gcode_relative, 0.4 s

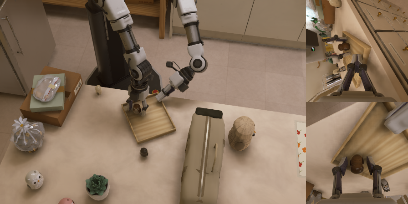R 656 -290 23, 10 -20 -97, 89 47 0, 54. L 665 -179 33, -10 -84 -53, 4 53 -85, 0. Camera 1379 -713 1296, -46 33 -82, 57 82 0

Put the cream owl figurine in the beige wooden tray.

T1 G91 G1 X-12.4 Y1.1 Z58.3 A0.5 B0.5 C0.5 S56.8
T2 G91 G1 X0.3 Y-0.2 Z-0.2
